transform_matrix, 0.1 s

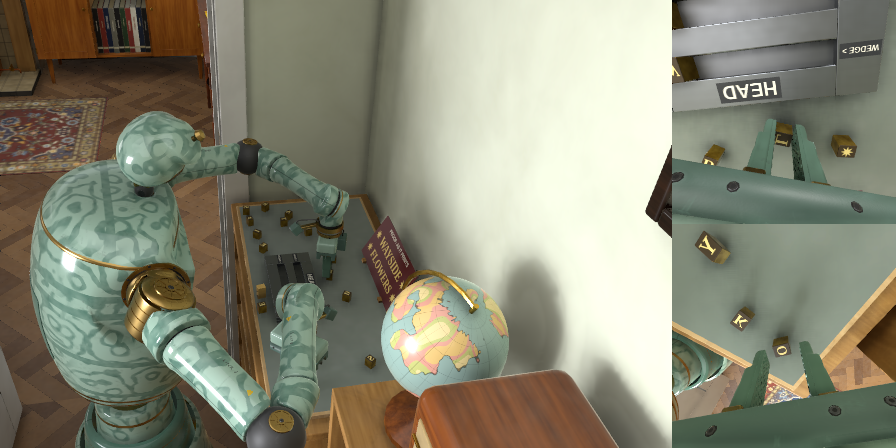R 340 -256 903, 0 0 -100, 64 -77 0, 35. L 524 89 881, 0 -1 -100, 45 89 -1, 19. Base. Camera 58 -1117 1941, 30 76 -58, 94 -33 5
right matrix: 0.771 0.637 0.001 0.340 0.637 -0.771 -0.002 -0.256 -0.001 0.002 -1.000 0.903; gripper: 0.035
left matrix: -0.894 0.448 -0.002 0.524 0.448 0.894 -0.008 0.089 -0.001 -0.008 -1.000 0.881; gripper: 0.019
base: 0.000 0.000 0.000

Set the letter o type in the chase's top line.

left matrix: -0.880 0.475 -0.003 0.521 0.475 0.880 -0.008 0.088 -0.001 -0.008 -1.000 0.905; gripper: 0.008
